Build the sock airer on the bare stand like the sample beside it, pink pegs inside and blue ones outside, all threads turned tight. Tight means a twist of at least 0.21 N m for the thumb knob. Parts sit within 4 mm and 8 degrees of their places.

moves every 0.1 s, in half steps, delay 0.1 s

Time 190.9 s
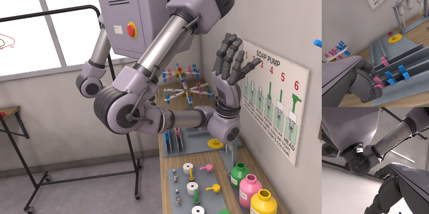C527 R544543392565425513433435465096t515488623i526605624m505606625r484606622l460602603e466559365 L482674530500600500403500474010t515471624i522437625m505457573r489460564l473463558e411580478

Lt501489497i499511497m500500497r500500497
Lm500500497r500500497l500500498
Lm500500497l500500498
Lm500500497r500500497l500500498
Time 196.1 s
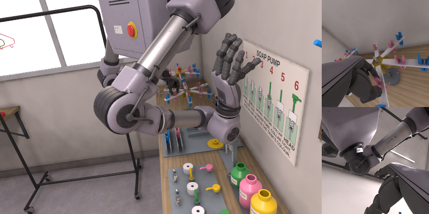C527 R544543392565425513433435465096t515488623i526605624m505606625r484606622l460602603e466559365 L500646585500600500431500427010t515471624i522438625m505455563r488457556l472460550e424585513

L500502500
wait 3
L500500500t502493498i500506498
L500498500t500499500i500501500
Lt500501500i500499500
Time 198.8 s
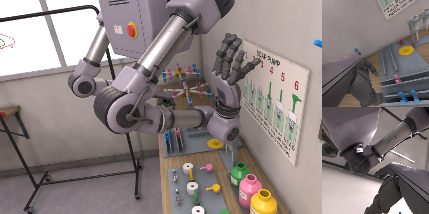C527 R544543392565425513433435465096t515488623i526605624m505606625r484606622l460602603e466559365 L486652524500600500407500464029t515484624i523424625m505457574r489460566l473462559e410573463

L481562426500516500500
L489556455500510500500
L494550479
L498528498
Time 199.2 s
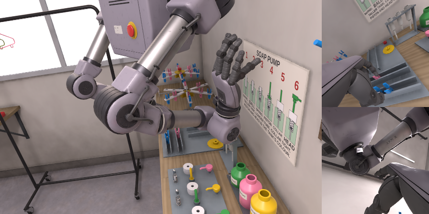C527 R544543391565425513433435465096t515488623i526605624m505606625r484606622l460602603e466559365 L483664511500600500404500473029t515484624i523424625m505457574r489460566l473462559e413573457

L500512500
L500504500
hold
hold
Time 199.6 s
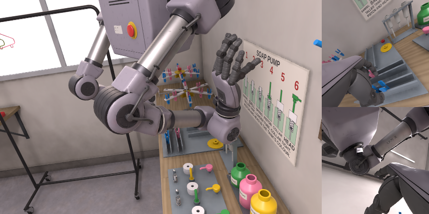C527 R544543392565425513433435465096t515488623i526605624m505606625r484606622l460602603e466559365 L483667511500600500404500474029t515484624i523424625m505457574r489460566l473462559e413574457

hold
L502516502t500498500i500501500
L502534502500502500500t500495500i500504500
L500534502t500492500i499507500
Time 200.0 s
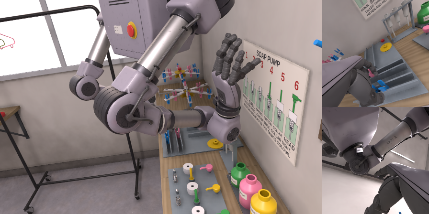C527 R544543392565425513433435465096t515488623i526605624m505606625r484606622l460602603e466559365 L483671511500600500403500474025t515481624i523426625m505457574r489460566l473462559e415575459

L500522500t500490500i499510500
L500512500t500490500i499510500
hold
Lt501497499i500503499r500500499
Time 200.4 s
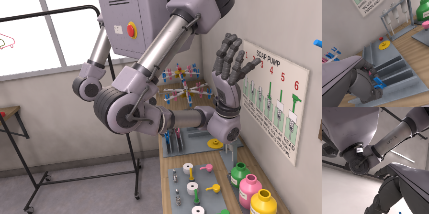C527 R544543392565425513433435465096t515488623i526605624m505606625r484606622l460602603e466559365 L483674511500600500403500474011t515471624i522435625m505457574r489460566l473462559e416576460

Lt501493498i500507498m500500497r500500497l500500498
Lt501490497i499510497
Lm500500497r500500497l500500497
Lt501489498i499511497m500500497r500500497
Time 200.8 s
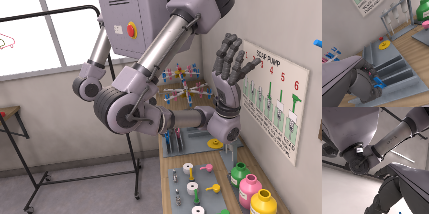C527 R544543392565425513433435465096t515488623i526605624m505606625r484606622l460602603e466559365 L483673511500600500403500474009t514470624i522437625m505456571r489460563l473462557e416576460

Lm500500497l500500498
Lm500500497r500500497l500500498
Lt503489497m500500497r500499497l500500498
L500496500
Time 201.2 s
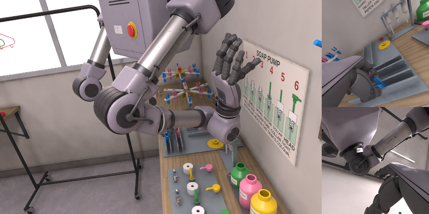C527 R544543392565425513433435465096t515488623i526605624m505606625r484606622l460602603e466559365 L483673511500600500403500474008t514470624i522437625m505456567r488459559l473462554e416576460

L500480500m500500497r500499498l500499498
L500462500
L500448498m500500497r500499498l500499498
L498440502
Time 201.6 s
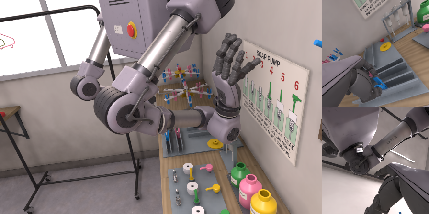C527 R544543392565425513433435465096t515488623i526605624m505606625r484606622l460602603e466559365 L483667511500600500403500474008t514470624i522437625m505456564r488459557l473461552e413574458

L496430519500502500500
L490428539500506500500m500499499r500499499l500499499
L484444570500510498500
L478462593500512498500
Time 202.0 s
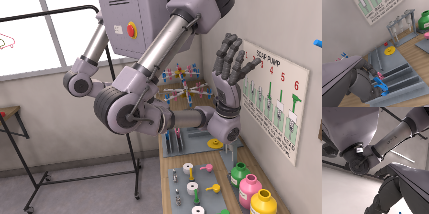C527 R544543391565425513433435465096t515488623i526605624m505606625r484606622l460602603e466559365 L481653519500600500402500478009t515470624i522437625m505456562r488457556l472461551e403570467

L476472607500514500500
L476474607500514500500
L474474608500516500500
L474474606500516500500
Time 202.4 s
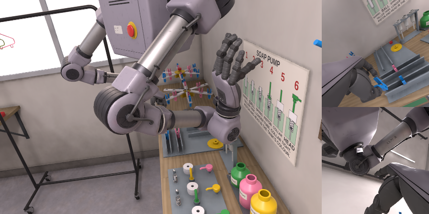C527 R544543392565425513433435465096t515488623i526605624m505606625r484606622l460602603e466559365 L476647541500600500401500488009t515470624i522437625m505455562r488457555l472460551e390560504

L476474609500514500500
L482474609500514500500
L494474609502516502500
L510474608502516502500
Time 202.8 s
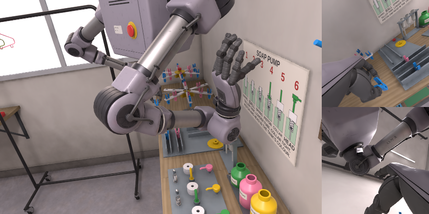C527 R544543392565425513433435465096t515488623i526605624m505606625r484606622l460602603e466559365 L472642564500600500400500499009t515470624i522437625m505455562r488457555l472460551e393541537

L524474606500514500500
L532474607500514500500
L536474605500514500500
L536474603500514500500
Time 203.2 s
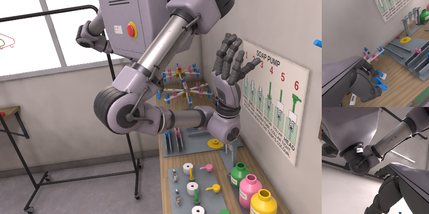C527 R544543392565425513433435465096t515488623i526605624m505606625r484606622l460602603e466559365 L478637586500600500400500510009t515470624i522437625m505455562r488457555l472460551e403543548

L534474603500514500500
L534474605500514500500
L536476599500514502500
L530482589500512502500
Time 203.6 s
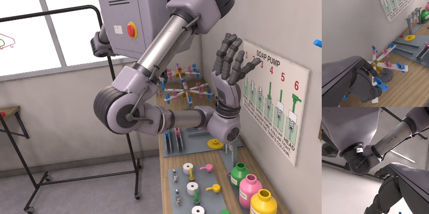C527 R544543392565425513433435465096t515488623i526605624m505606625r484606622l460602603e466559365 L485631607500600500402500520009t515470624i522437625m505455562r488457555l472460551e419558551

L523500564500508500500
L512518535502504500500
L503522510502502502500
L500512502
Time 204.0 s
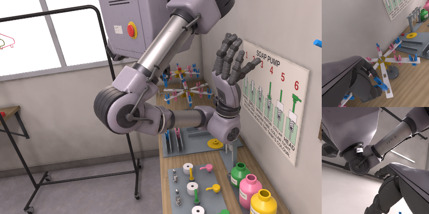C527 R544543392565425513433435465096t515488623i526605624m505606625r484606622l460602603e466559365 L489633616500600500403500524009t515470624i522437625m505455562r488457555l472460551e433563554

L500502502
hold
hold
L500502500
L500506502
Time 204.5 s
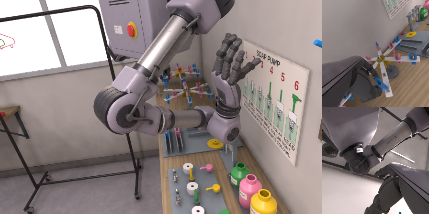C527 R544543392565425513433435465096t515488623i526605624m505606625r484606622l460602603e466559365 L489634616500600500403500524009t515470624i522437625m505455562r488457555l472460551e434564554

L500510502500502500500
L500512502
L500510500
L500510500
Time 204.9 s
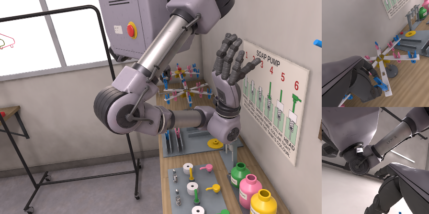C527 R544543392565425513433435465096t515488623i526605624m505606625r484606622l460602603e466559365 L489636616500600500403500525009t515470624i522437625m505455562r488457555l472460551e436565554

L500512500
L502512500
L500512500
L500512500
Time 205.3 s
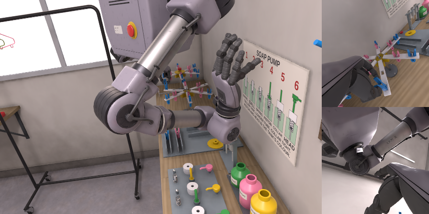C527 R544543392565425513433435465096t515488623i526605624m505606625r484606622l460602603e466559365 L489638616500600500403500525009t515470624i522437625m505455562r488457555l472460551e438566554

L500512500
L500512500
L500510500
L500512500
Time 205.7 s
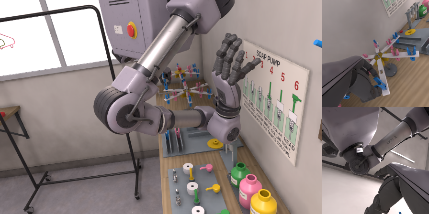C527 R544543392565425513433435465096t515488623i526605624m505606625r484606622l460602603e466559365 L489641616500600500403500525009t515470624i522437625m505455562r488457555l472460551e440566554

L500512500
L500512500
L498512502
L500512502
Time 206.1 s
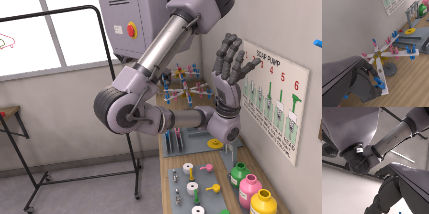C527 R544543392565425513433435465096t515488623i526605624m505606625r484606622l460602603e466559365 L489643616500600500403500525009t515470624i522437625m505455562r488457555l472460551e442567554

L500512500
L500512500
L500512500
hold
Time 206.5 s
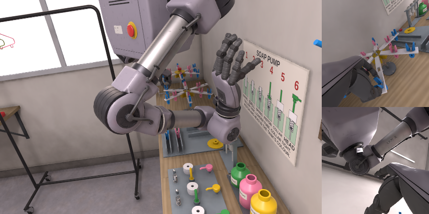C527 R544543392565425513433435465096t515488623i526605624m505606625r484606622l460602603e466559365 L489646616500600500403500525009t515470624i522437625m505455562r488457555l472460551e444568554

L498502500
hold
hold
Lt502491498i499510497
L500498500t501497499i500504499
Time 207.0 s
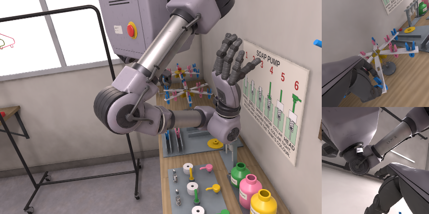C527 R544543392565425513433435465096t515488623i526605624m505606625r484606622l460602603e466559365 L489646616500600500403500525009t515470624i522437625m505455562r488457555l472460551e444568554

Lt500501500i500499500
hold
L500498500i500499500
L500494500t500501500i500499500
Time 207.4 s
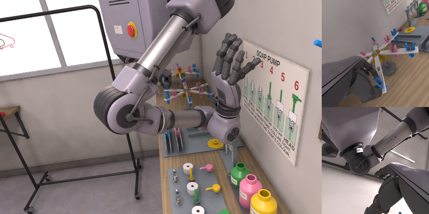C527 R544543392565425513433435465096t515488623i526605624m505606625r484606622l460602603e466559365 L489646616500600500403500525011t514471624i522435625m505455562r488457555l472460551e444568554

L500480500t500503500i500498500
L500464496t500507500i500493500m500501503r500501503l500501502
L503454470500494500500t501510500i501491500m500501507r500502506l500501504
L505454437500490500500t501509500i501492500m500502507r500502508l501502505
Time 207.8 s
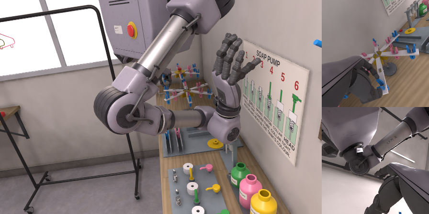C527 R544543392565425513433435465096t515488623i526605624m505606625r484606622l460602603e466559365 L489641616500600500403500525018t514476624i523430626m505456564r488458557l473461552e436566552

L507464405498488500500m500501507r500502506l500501505
L511476390498484498500t500503500i500498500m500500505r500501504l500501504
L513488382498484498500m500499504r500500503l500500503
L511498384500484498500l500500502
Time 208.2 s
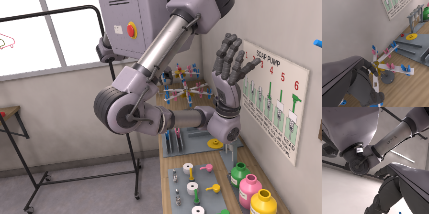C527 R544543392565425513433435465096t515488623i526605624m505606625r484606622l460602603e466559365 L491634596499600500401499514028t515483624i523424626m505457573r489460565l473463558e413559545

L511500386500484498500r500500501
L513500382498484498500
L513502384498484498500
L513508384500484498500
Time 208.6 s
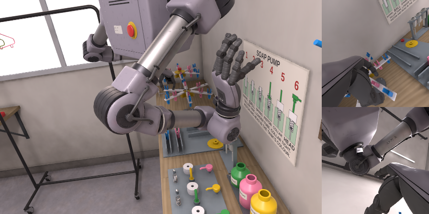C527 R544543392565425513433435465096t515488623i526605624m505606625r484606622l460602603e466559365 L493634572499600500400499503028t515484624i523424626m505456574r489460566l473462559e402559534

L510526390500484498500
L509546400500482500500
L509560406500484500500
L509566406500484500500
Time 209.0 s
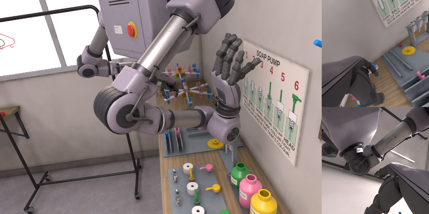C527 R544543392565425513433435465096t515488623i526605624m505606625r484606622l460602603e466559365 L495640550500600500400500491028t515484624i523424626m505456574r489460566l473462559e405575503

L507566407500484500500
L507568407500484500500
L510566410500484500500
L509564420500486500500
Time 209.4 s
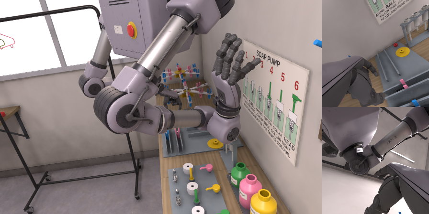C527 R544543392565425513433435465096t515488623i526605624m505606625r484606622l460602603e466559365 L497654530500600500402500479028t515484624i523424626m505456574r489460566l473462559e418582472

L504558447500492500500
L499552478
L500534496
L502514500
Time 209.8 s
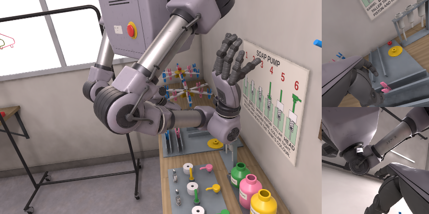C527 R544543392565425513433435465096t515488623i526605624m505606625r484606622l460602603e466559365 L497666521500600500403500474028t515484624i523424626m505456574r489460566l473462559e424583464

L502504500
hold
hold
hold
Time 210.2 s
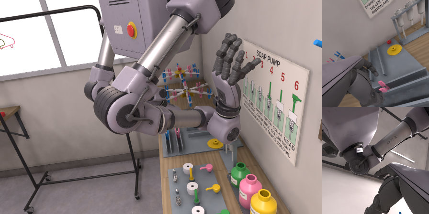C527 R544543392565425513433435465096t515488623i526605624m505606625r484606622l460602603e466559365 L498667521500600500403500475028t515484624i523424626m505456574r489460566l473462559e424583464

L500518502t500499500i500501500
L500534502t500495500i500505500
L500534502t500492500i499508500
L500522500t500489500i499510500
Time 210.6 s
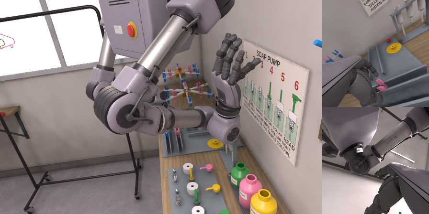C527 R544543392565425513433435465096t515488623i526605624m505606625r484606622l460602603e466559365 L498672521500600500403500475020t515478624i523430626m505456574r489460566l473462559e425584466

L500512500t500489500i499511500
Lt500491500i500505500
Lt500497500i500505500
Li500504498
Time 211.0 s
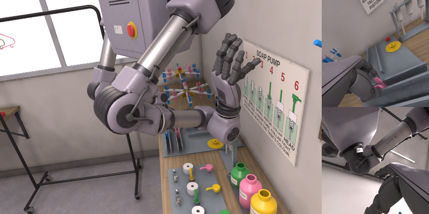C527 R544543392565425513433435465096t515488623i526605624m505606625r484606622l460602603e466559365 L498673521500600500403500475010t515471625i522436626m505456574r489460566l473462559e426585466

Lt501494498i499509497m500500498r500500498l500500498
Lt502489496i499513495m500500497r500500497
Lt502488496i499511496m500500497l500500497
Lt502487496i499512496m500500497r500500497
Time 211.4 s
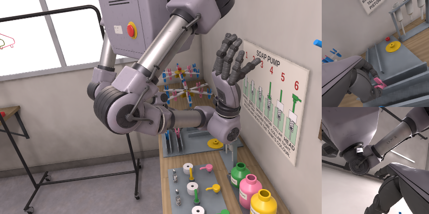C527 R544543392565425513433435465096t515488623i526605624m505606625r484606622l460602603e466559365 L498673521500600500403500475009t515471624i522438625m505456571r489460563l473462557e426585466

Lt502488497m500500497r500500497l500500498
Lm500500497l500500498
L500496500m500500497r500500497l500500498
L500482500
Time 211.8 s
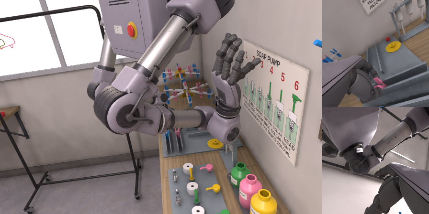C527 R544543392565425513433435465096t515488623i526605624m505606625r484606622l460602603e466559365 L498673521500600500403500475009t514471624i522438625m505456568r489460560l473462555e426585466

L500464500m500500497r500499497l500499498
L500448500
L500440502m500500497r500499498l500499498
L504432514
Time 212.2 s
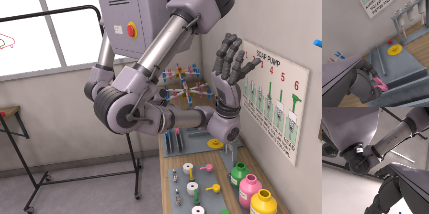C527 R544543392565425513433435465096t515488623i526605624m505606625r484606622l460602603e466559365 L498663522500600500403500474009t514471624i522438625m505456565r488459557l473461552e423582464

L510424531500504500500
L519438560500510500500m500499499r500498499l500499499
L528452585500516500500
L532462601500518502500
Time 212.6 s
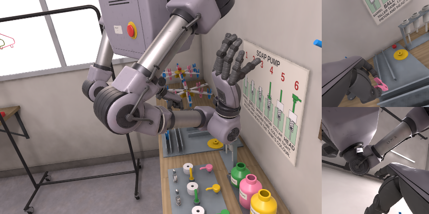C527 R544543392565425513433435465096t515488623i526605624m505606625r484606622l460602603e466559365 L501651533500600500402500481009t514471624i522438625m505456563r488457556l472460551e419584477

L532466599500518502500
L534466601500518500500
L532466601500516500500
L528464601500516500500
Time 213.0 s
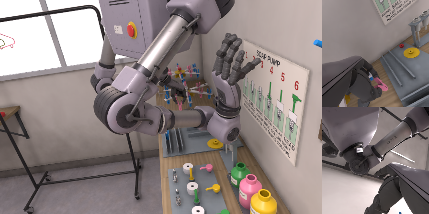C527 R544543392565425513433435465096t515488623i526605624m505606625r484606622l460602603e466559365 L509643556499600500400499495009t514471624i522438625m505455563r488457556l472460551e421586504

L522464600500516500500
L508464602500518500500
L496464603500518500500
L488464604500518500500
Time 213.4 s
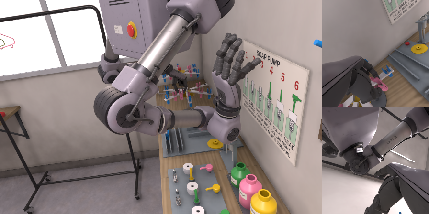C527 R544543392565425513433435465096t515488623i526605624m505606625r484606622l460602603e466559365 L510636575499600500400499506009t514471624i522438625m505455563r488457556l472460551e424579528

L486464602500516500500
L480466603502516500500
L475474599502516500500
L469486596500516500500
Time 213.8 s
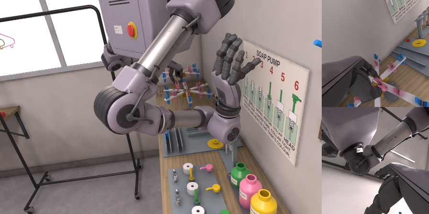C527 R544543392565425513433435465096t515488623i526605624m505606625r484606622l460602603e466559365 L506629596500600501402499518009t514471624i522438625m505455563r488457556l472460551e428570545

L468496588500516500500
L474516557
L487530526500506500500t504487497l500499500
L496526504
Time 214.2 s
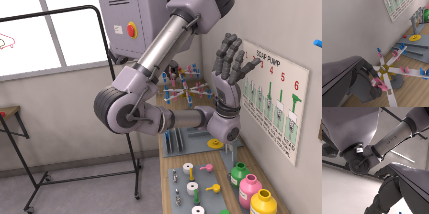C527 R544543392565425513433435465096t515488623i526605624m505606625r484606622l460602603e466559365 L501632609500600500403500526009t514471624i522438625m505455563r488457556l472460551e436568551

L500512502
hold
hold
hold
L500502500
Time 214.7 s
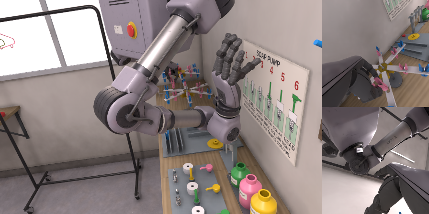C527 R544543392565425513433435465096t515488623i526605624m505606625r484606622l460602603e466559365 L501633609500600501403500526009t516471624i522438625m505455563r488457556l472459551e437569551

L500506502500500502500
L500510502
L500512502t501488497
L500512500500502502500
